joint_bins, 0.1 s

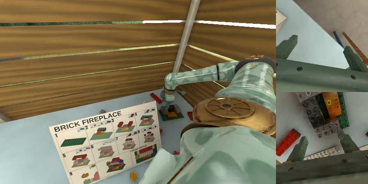R joints 74 103 -91 114 104 -73 -9, 308 -522 819, 1 0 -100, -68 73 -1, 71. L joints 106 73 -78 137 147 -125 109, 350 291 1010, 0 0 -100, 0 100 0, 110. Torso joints 263. Base. Head -48 40. Camera 153 -63 1310, 51 -57 -64, -74 -67 0

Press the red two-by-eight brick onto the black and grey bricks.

127 122 133 117 132 124 149 110 128 128 128 128 128 128 128 255 128 128 128 128 128 128
